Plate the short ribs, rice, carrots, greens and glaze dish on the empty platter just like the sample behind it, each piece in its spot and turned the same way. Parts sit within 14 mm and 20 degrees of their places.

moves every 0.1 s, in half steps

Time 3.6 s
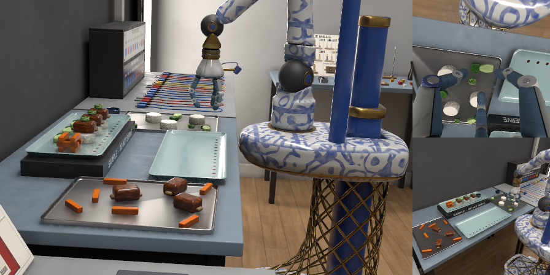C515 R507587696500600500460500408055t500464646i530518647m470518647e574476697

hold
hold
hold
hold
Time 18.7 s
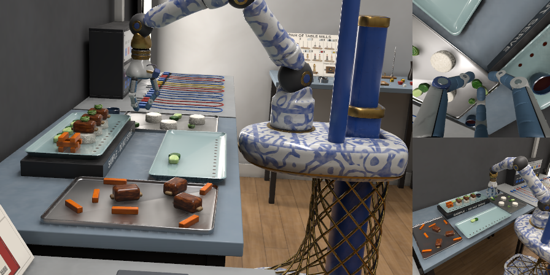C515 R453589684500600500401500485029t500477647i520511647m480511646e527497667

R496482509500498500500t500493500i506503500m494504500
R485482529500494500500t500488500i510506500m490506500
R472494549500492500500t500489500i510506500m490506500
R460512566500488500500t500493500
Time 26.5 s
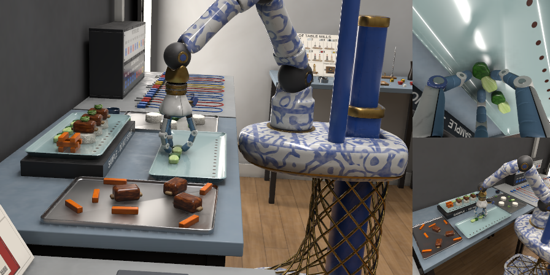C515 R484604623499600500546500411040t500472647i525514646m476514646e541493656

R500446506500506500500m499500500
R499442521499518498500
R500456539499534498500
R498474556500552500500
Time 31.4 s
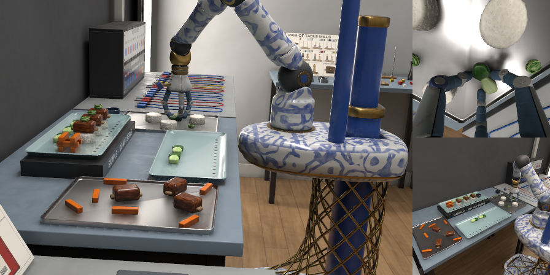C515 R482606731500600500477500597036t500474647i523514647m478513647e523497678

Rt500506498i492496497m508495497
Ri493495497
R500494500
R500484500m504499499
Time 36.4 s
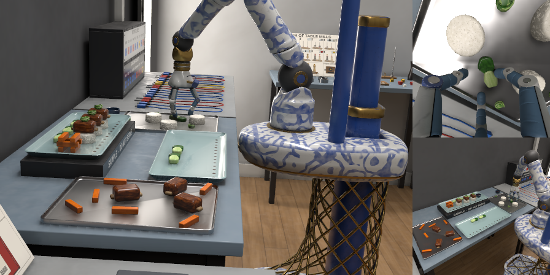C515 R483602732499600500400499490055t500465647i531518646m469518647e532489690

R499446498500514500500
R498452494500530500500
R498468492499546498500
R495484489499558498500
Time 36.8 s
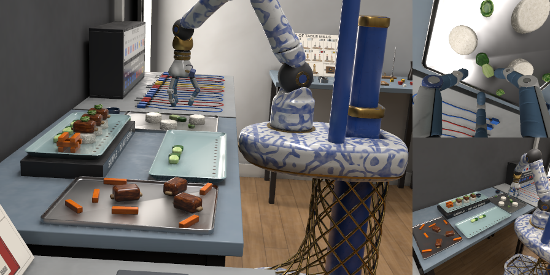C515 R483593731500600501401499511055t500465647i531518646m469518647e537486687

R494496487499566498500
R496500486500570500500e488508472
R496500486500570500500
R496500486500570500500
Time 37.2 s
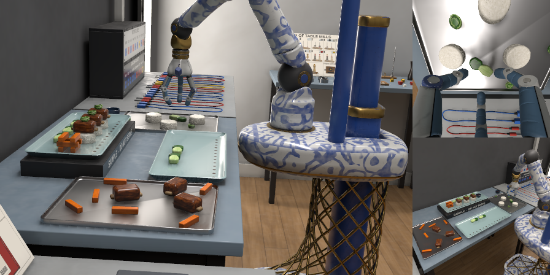C515 R482592728500600501418499557055t500465647i531518646m469518647e535488681

R497502488499566498500
R495500489499560498500
R496500493500548500500
R498500494500532500500
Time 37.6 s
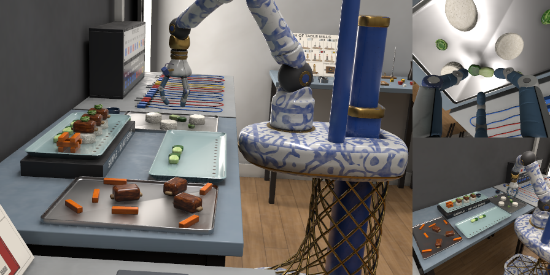C515 R481592726500600501449499586055t500465647i531518646m469518647e533490677

R501500498500516500500
R499500498500506500500
hold
hold
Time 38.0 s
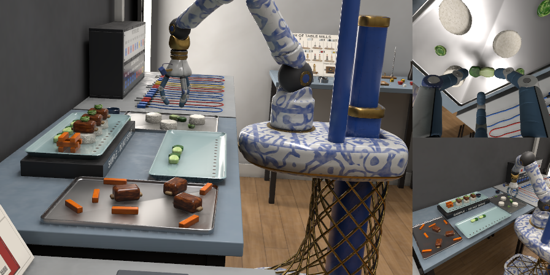C515 R481592725500600501456499590055t500465647i531518646m469518647e533490676

R501512502
R501524502498498501500
R501532502e482514501
R501534502e481514499
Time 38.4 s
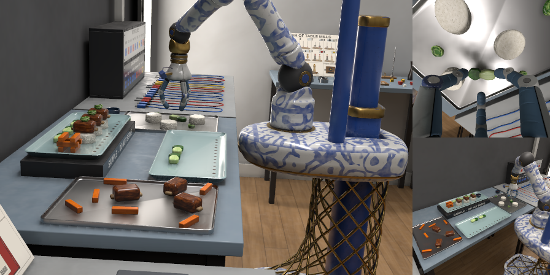C515 R481597726500600500455500589055t500465647i531518646m469518647e531492677

R500534500e481514499
R498528501
R501522502
R500516500
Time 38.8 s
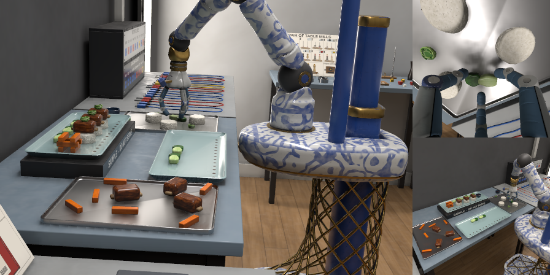C515 R481603726500600500455500589055t500465647i531518646m469518647e527494677

R502508501
R503502505
R506500509
R507500513500498500500
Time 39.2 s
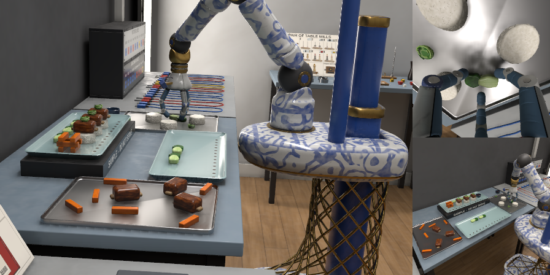C515 R482604727500600500455500589055t500465647i531518646m469518647e527494677

R507498513
R504498507
hold
hold
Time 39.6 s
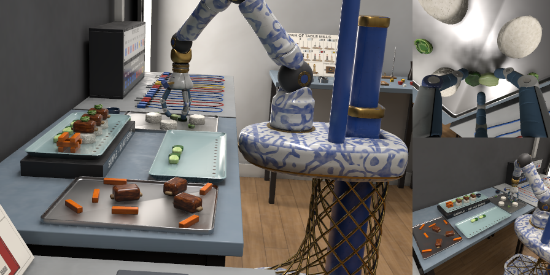C515 R483604728500600500454500589055t500465647i531518646m469518647e527494678

R497504495
R496508491501498502500
R496510493
R499510496
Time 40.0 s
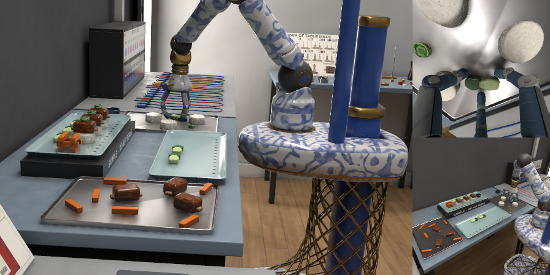C515 R482606727499600500454500589055t500465647i531518646m469518647e526494678

R499508498
R500506500
hold
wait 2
Rt500506500i495497500m504498501
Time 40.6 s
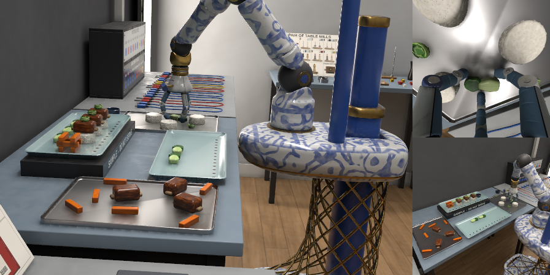C515 R482606727500600501454499589055t500465647i531518646m469517646e526495678

R499500498t500511500i491495500m509495501
Rt500511500i490494500m510495500
Rt500505500i496498500m506497500
Rt500503500i496498500m505497500
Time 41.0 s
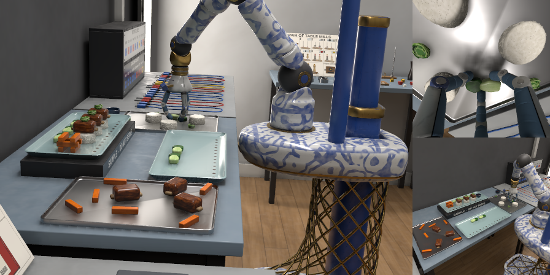C515 R482606727500600500454499589037t500475647i523513647m476514647e526495678

R500500500t500503499i497499499m504498499
Rt500506498i493496497m508495497
Rt500506497i493496497m508495496
Rt500504499i497499499m505496498
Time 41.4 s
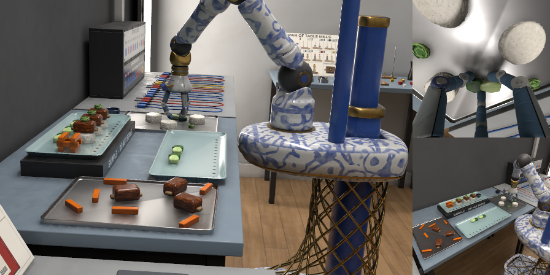C515 R482606727500600500454500589031t500477646i519510645m478514646e526495678

Rt500503499i500501500m505496498
Rm505495498
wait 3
Ri498501500m505494498
Rt500504498m505493497
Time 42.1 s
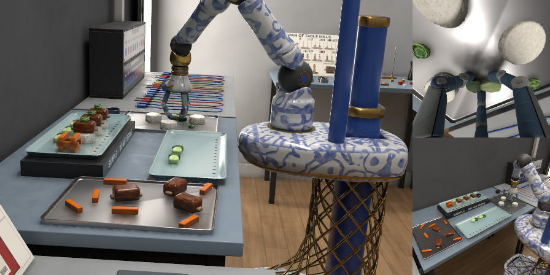C515 R482606727499600500454500589032t500477646i520510645m478514646e526495678

R500490500
R500478500
R500460500
R502452499
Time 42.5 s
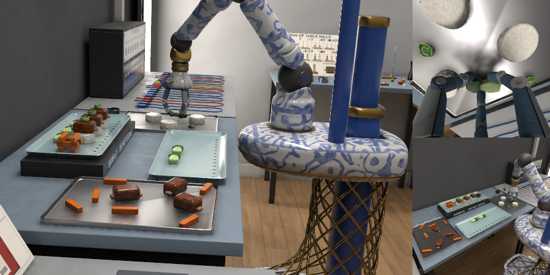C515 R482602727499600500454499589031t500477646i519511645m477513646e529493678

R502464493499496498500
R502482483499486498500i499502500
R503494458500468500500
R507498434500452500500m506493497e535482483
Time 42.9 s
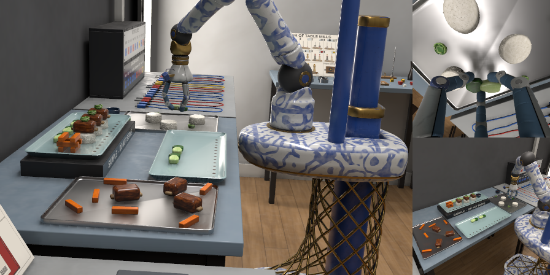C515 R482597723500600500444500583031t500477646i518511645m477513646e534490677

R509500415500438500500i500501500e541482483
R508500405500430500500e544480488
R511500400498426501500t500505498i498500499m508493496e544480493
R511500400498424501500m509492496
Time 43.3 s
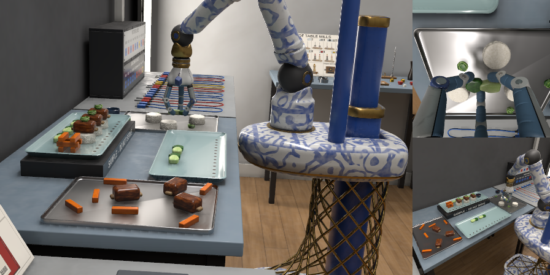C515 R484597703499600500412500547031t500477646i518511645m477513646e543485674

R510500398500424500500t500506498i497499499m510492495
R509498400500426500500
R510498398498426501500
R511500400498426501500i498500500m508492496
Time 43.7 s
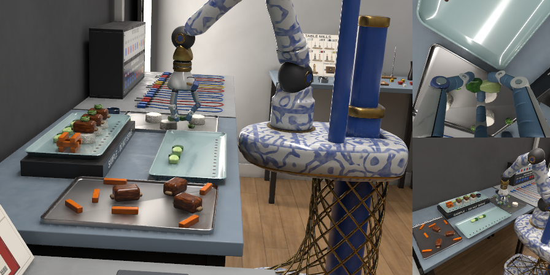C515 R485597682500600500400500493030t500477646i518510645m477512646e549483673

R511500400498424501500
R509498400499424498500
R509498400499426498500
R509500400498428501500e503508472
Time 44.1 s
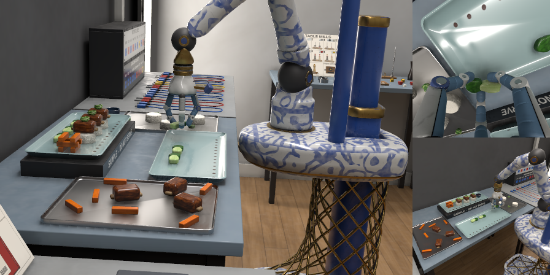C515 R487597660501600500419501441030t500477646i518510645m477512646e551484669

R508502411498436501500
R507506424498444501500
R506512451498462501500t499505498i500502500m507493497
R502516475498480501500t500504499i501502501m506494498
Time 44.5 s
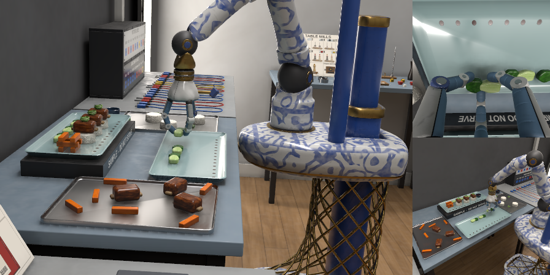C515 R488598644500600500448500415031t500477646i518511645m477512646e550486664

R502510491
R499504498i501502500m507493497
hold
hold
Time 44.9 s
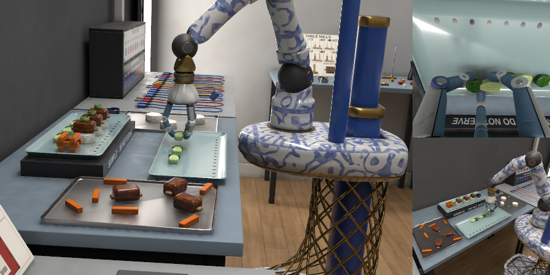C515 R488600643500600500450500413032t500477646i520512646m477513646e549486663

R503508503500502500500
R505516503500504500500
R502520501
R501520502
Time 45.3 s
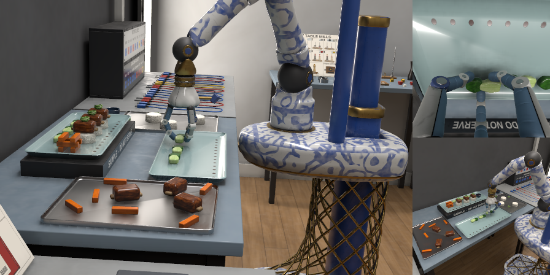C515 R489603644501600500449500414033t500477646i520512646m477513646e548487662

R501516502
R500512500
hold
hold
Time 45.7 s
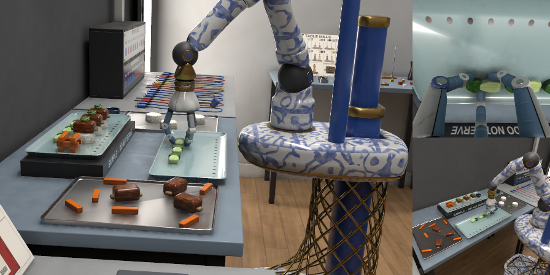C515 R489605644501600500449500414033t500477646i520512646m477513646e547488661

hold
Rt500502499i499500500m504497498
Rt500501500i499500500m501500500
Rt500499500i501501500m499500500
Rt500498500i502501500m498500500
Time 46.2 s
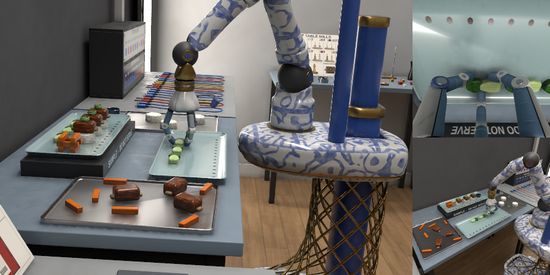C515 R489605644501600500449500414034t500476646i520512646m476514647e547488661

Rt500497500i503502500m498500500
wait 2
Rt500498500
Ri502500501
Rm500501500
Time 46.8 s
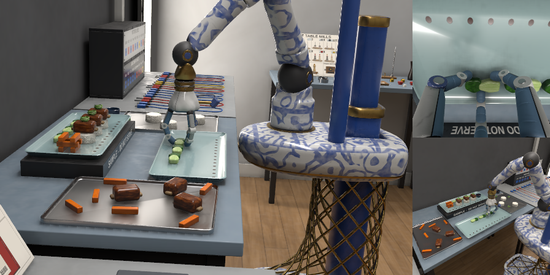C515 R489605644501600500449500414040t500472646i523514646m475514647e547488661

R500496500
R500492500i501501500
R501480502
R501468502
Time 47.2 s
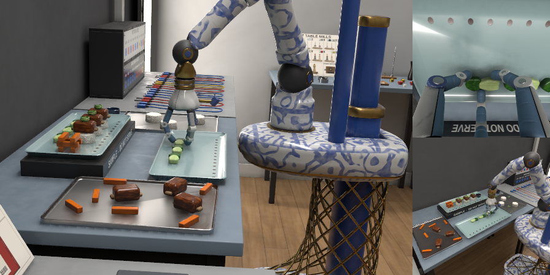C515 R489603644501600500449500414041t500472646i525514646m475515647e548487662

R500466500
R500474500
R500486500
hold
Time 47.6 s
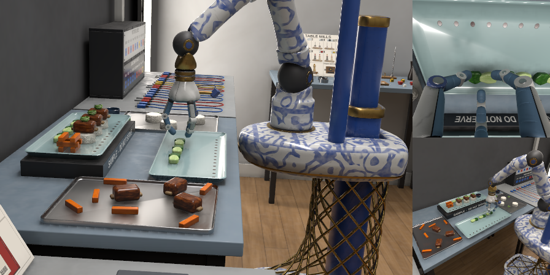C515 R489598644500600499449500414042t500472646i525515646m475515647e551485665

hold
Rt500499500
hold
R499494504t500494500i505503500m495503500
R495482512t500489500i510505500m490506500
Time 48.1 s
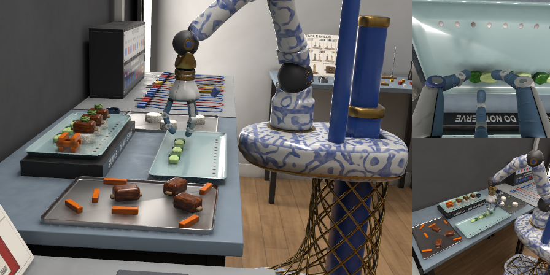C515 R489597644501600500449500414047t500468646i527516646m473516647e551485665

R489470536500502500500t500487500i512506500m489507500
R480460567i509505500m492505500
R474466598500504500500
R468482616500504500500
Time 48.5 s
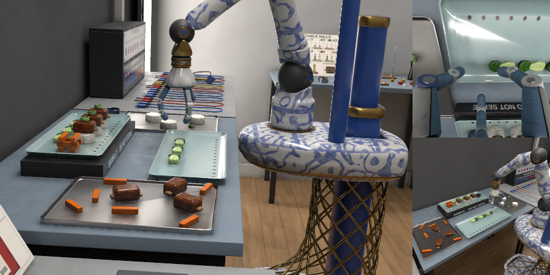C515 R485590660500600499447500415069t500457646i537521646m464521647e552482672

R464496623500504500500e483500523
R463498626502504501500
R464500623502504501500
R469500610
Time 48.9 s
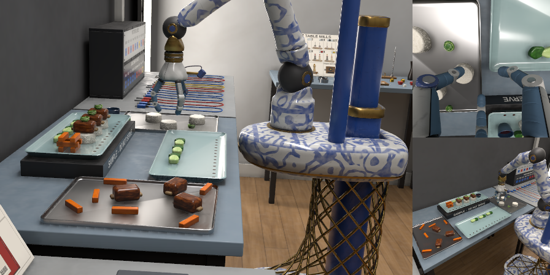C515 R478590686500600499445500417070t500457646i537521646m463522647e547483677

R477500585502504501500
R486500549
R493500520
R498500507500500500500
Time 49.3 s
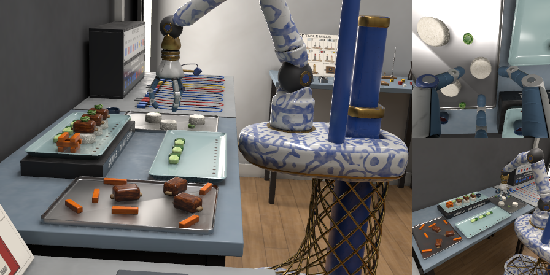C515 R475590696500600500444500417070t500457646i537521646m463522647e543484680

hold
R500498500
hold
R500506500
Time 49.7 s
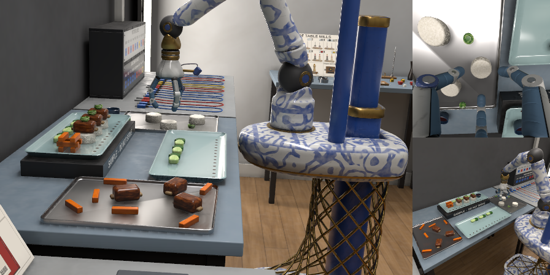C515 R475590696500600500444500417070t500457646i537521646m463522647e543484680

R500522500
R500534500
R498538501
R500538500
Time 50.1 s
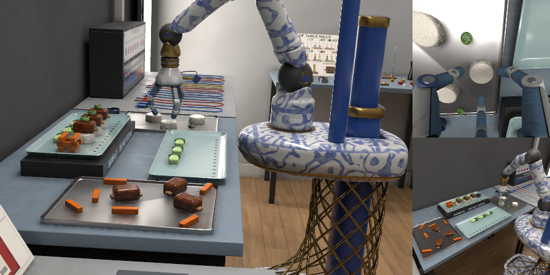C515 R475597696500600500444500417070t500457646i537521646m463522647e540486679

R500538500
R500532500
R500522500
R499512498
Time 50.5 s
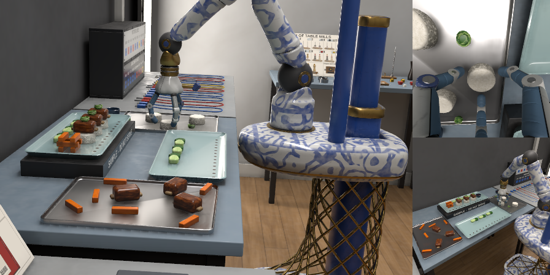C515 R475603696500600500444500417070t500457646i537521646m463522647e536488678

R500504500
hold
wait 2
Rt500505500i495497500m505497500
Rt500511500i491495500m510494500
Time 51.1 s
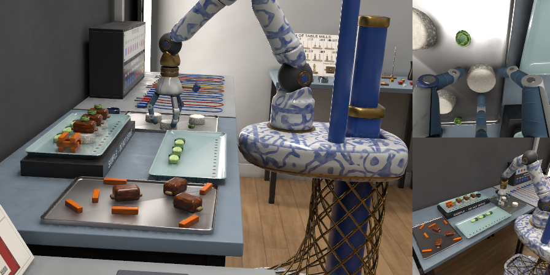C515 R475603696500600500444500417066t500459646i536520646m465521647e536488678

Rt500512500i490494500m511494500
Rt500502500i499499500m502499499
Rt500504499i494496499m506496498
Rt500506498i491495497m508495497
R500494500
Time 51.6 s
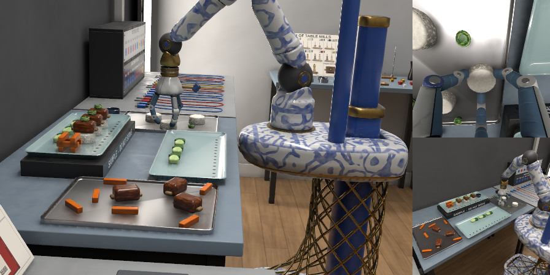C515 R475603696500600500444500417048t500468646i528516646m473516646e536488678

R502484499m508496498
R507472488500502500500
R517462469500506500500i493496498
R530468442502512499500e547480483
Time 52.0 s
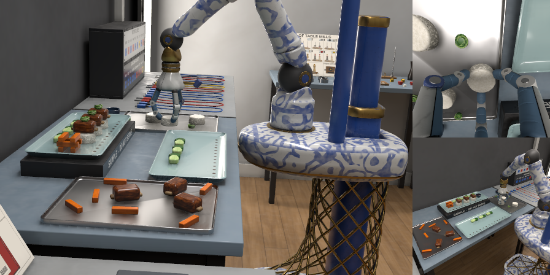C515 R476598693500600500442500418047t500468646i528516646m474515646e540486678

R545484414500520500500e554482476
R554496393500524500500
R559500387499526498500
R563500384499526498500
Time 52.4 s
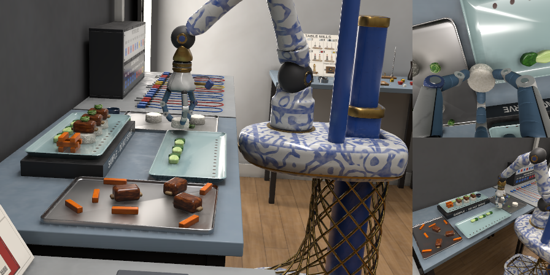C515 R487596672499600501430500429046t500468646i527515646m474515646e551482673

R562502382499526498500
R559500387499526498500
R552500399499524498500
R538502426498518501500
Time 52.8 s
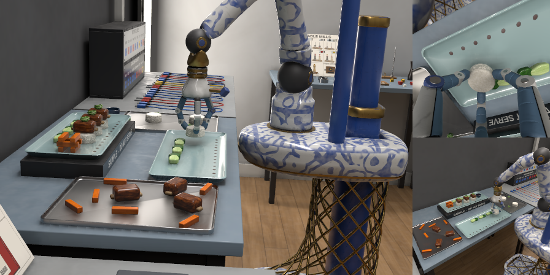C515 R498596649500600501418500443045t500468646i527515646m475515646e558482669

R524504457498510501500
R511504480498506499500
R502502493499502498500
hold
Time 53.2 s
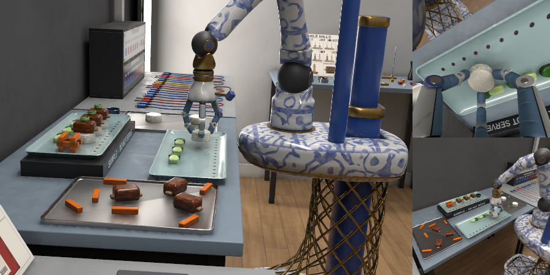C515 R502597642500600501415500447045t500469646i527515646m475515646e559482667

hold
hold
hold
R499506498
R499514498t500505499m505496498
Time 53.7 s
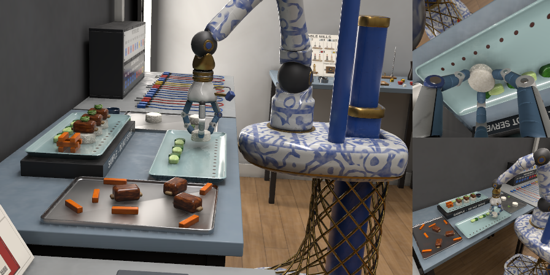C515 R502598642500600501415500447045t500469646i527515646m475515646e559482667

R498518499e495508481
R498518501
R500516500
R500510500
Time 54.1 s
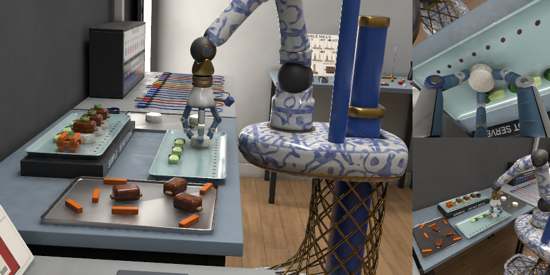C515 R501602642500600501415500447045t500469646i527515646m475514646e558484664

hold
R502502499
hold
hold
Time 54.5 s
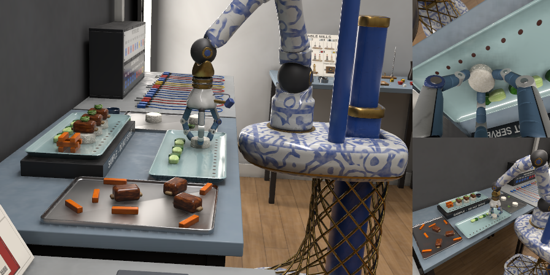C515 R501602642500600501415500447044t500469646i527515646m475514646e558484663

Rt500504499i496497499m504497499
Rt500501500i499499500m501499500
Rt500499500i501500500m499500500
Rt500499500i501501500m499501500
Rt500498500i502501500m498501500
Rt500497500i502501500m498501500
Rt500494500i505503500m494503500
Rt500491500i508505500m491505500
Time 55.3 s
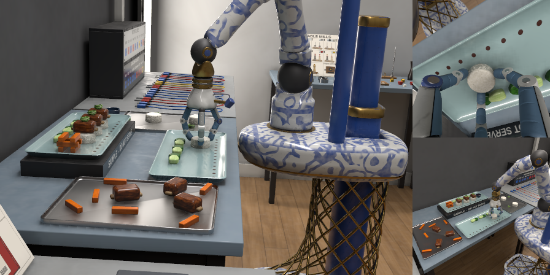C515 R501602642500600501415500447055t500463646i531517646m470517646e558484663

hold
Rm494504500
hold
hold
R500498500
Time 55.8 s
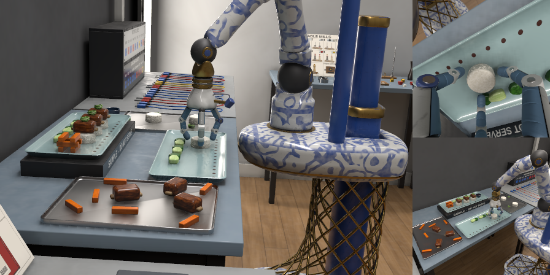C515 R501602642500600501415500447069t500458646i537521646m463521646e558484663

hold
R500498500
R500490500
R499478502
R500456508
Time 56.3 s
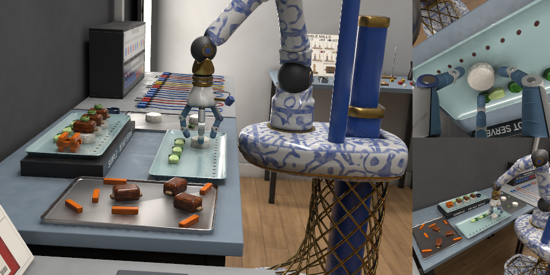C515 R501600642500600501415500447069t500458646i537521646m463521646e558483665

R499440521
R497448550
R494468580
R495488605
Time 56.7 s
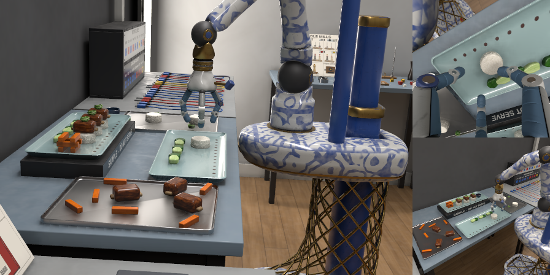C515 R501590652500600500415500447069t500458646i537521646m463521646e563479676

R494496619500500500500
R494500626
R493502630
R493502630
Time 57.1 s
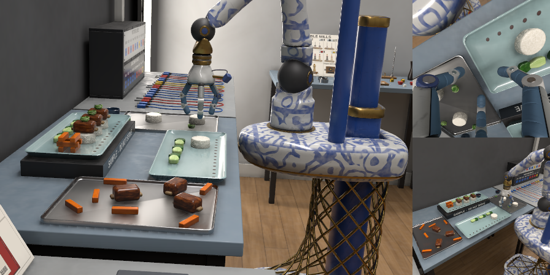C515 R500590678500600499415499447069t500458646i537521646m463521646e565477687

R492502628500500500500
R492502628
R491500624
R491500614e466506488
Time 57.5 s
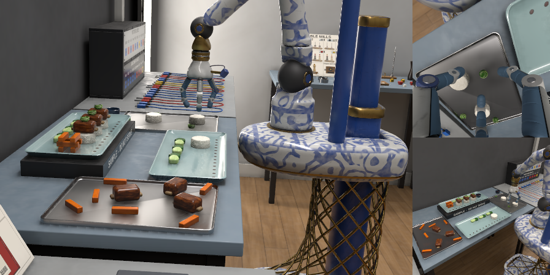C515 R499590704500600499415499447069t500458646i537521646m463521646e562478689

R493500597e463508487
R495502566e471506491
R497500536e484504496
R499500513
